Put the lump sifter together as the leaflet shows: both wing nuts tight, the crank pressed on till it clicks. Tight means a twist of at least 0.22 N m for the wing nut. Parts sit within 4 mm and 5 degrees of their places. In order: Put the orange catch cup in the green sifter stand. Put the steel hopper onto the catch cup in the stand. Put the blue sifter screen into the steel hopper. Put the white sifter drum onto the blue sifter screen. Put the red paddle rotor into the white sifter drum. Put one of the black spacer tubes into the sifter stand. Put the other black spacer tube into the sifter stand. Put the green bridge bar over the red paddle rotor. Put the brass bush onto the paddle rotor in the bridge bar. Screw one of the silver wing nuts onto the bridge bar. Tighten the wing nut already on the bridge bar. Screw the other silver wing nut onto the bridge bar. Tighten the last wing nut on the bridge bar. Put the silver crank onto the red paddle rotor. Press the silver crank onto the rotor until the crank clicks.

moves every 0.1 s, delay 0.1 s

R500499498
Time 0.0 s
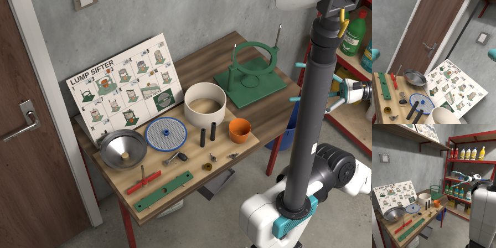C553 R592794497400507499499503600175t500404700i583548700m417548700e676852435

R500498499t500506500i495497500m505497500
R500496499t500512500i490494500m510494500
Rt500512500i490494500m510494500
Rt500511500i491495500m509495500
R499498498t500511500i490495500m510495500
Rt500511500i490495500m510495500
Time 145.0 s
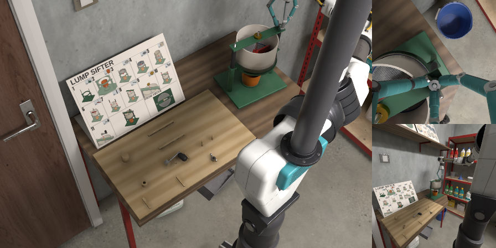C553 R594813599501600501586500448015t500486699i514508700m489507700e633742514

R500481498499468501500t500498499i502501499
R501488499499449500500t500497500m497502500
R500494499499435500500t500497500i501501500m496502500
R500498499500427500500i501501501
R500498499500424500500t500498501e496496503
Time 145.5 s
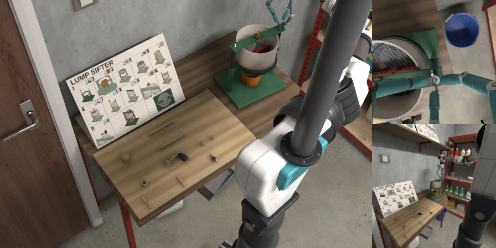C553 R594808599500600500600500494021t500483699i515509699m486509699e633741515

R500498499500423500500
R499498499500423500500
R498499499500423500500
R497498498500423501500
R497498497500423500500
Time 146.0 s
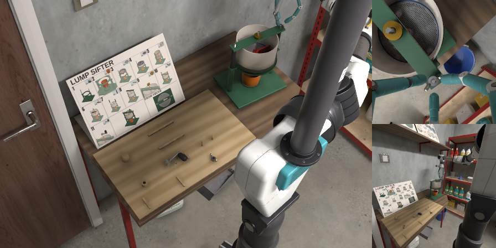C553 R594808600500600500544500590025t500481700i516510700m484510699e632740515

R497498496500423500500
R497499495500423500500e498498501
R498499495500423500500e500497500
R499498494500424500500e501496500
R500498494500424500500e501497500
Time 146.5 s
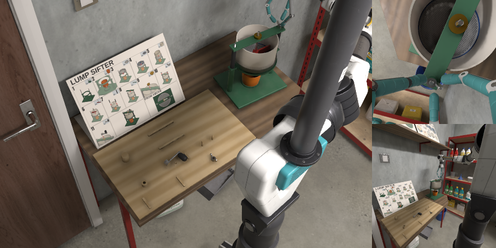C553 R593808599500600500451500587025t500481700i516510700m484510699e633739515

R501497494500423501500
R502498494500423501500
R504498494500423500500
R504503494500436500500
R502510496500459500500
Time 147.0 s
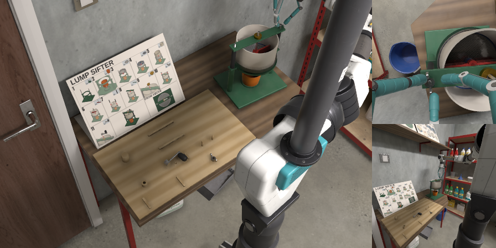C553 R593807597500600500401500488025t500481700i516510700m484510699e636737514

R500514497500492500500
R497511499500527500500
R496506500501553500500
R495501501500566500500e491504504
R496499501500571500500e491504504
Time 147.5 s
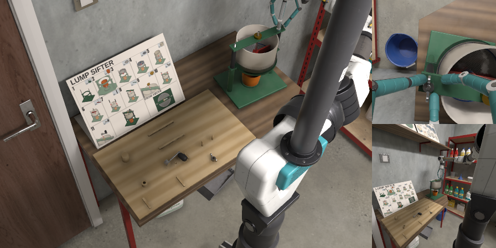C553 R593812597500600500400500500025t500481700i516510700m484510699e635739514

R496499502500572500500e490503505
R497499503500573500500m499499501
R498499503500573500500m498499501
R500498503500573500500
R501499503500572500500m499498500
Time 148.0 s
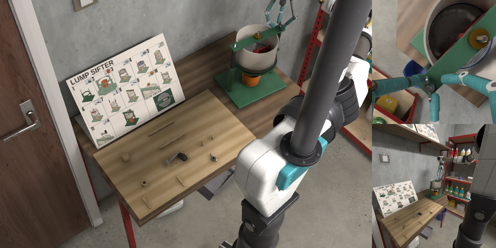C553 R592812599500600500447500585025t500480700i516510700m484511700e632740515

R502499503500572500500t500501500
R503499503500573500500t500502499
R504498502500573500500e493504502
R504498501500573500500m498498500e495501502
R505498500500572499500
